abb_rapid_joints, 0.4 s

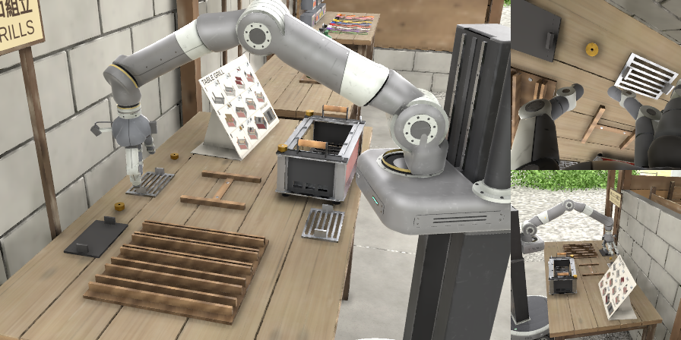R joints 13 55 -17 64 -10 73 43, 703 -284 106, -2 -7 -100, -2 -100 7, 40, tips 0 -33 176, 30 125 157, 0 30 178, -30 122 159. Torso joints 751. Base. Camera 540 1072 724, -11 -90 -41, -99 11 1
MoveAbsJ [13.3,55.0,-16.7,64.3,-9.6,72.8,42.9], vmax, fine, tool0;
g_MoveTo 39.8;
Set_thumb [0.0,-32.7,175.7];
Set_index [30.3,124.6,157.2];
Set_middle [0.0,30.4,178.2];
Set_ring [-30.3,122.4,159.1];
Set_torso [751.2];
Set_base [0.0,0.0,0.0];

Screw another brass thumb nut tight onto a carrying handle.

MoveAbsJ [14.5,65.7,-15.1,47.6,-11.4,78.6,37.9], vmax, fine, tool0;
g_MoveTo 39.6;
Set_thumb [0.0,-32.4,175.6];
Set_index [30.3,124.5,157.3];
Set_middle [0.0,30.1,178.2];
Set_ring [-30.3,125.6,155.9];
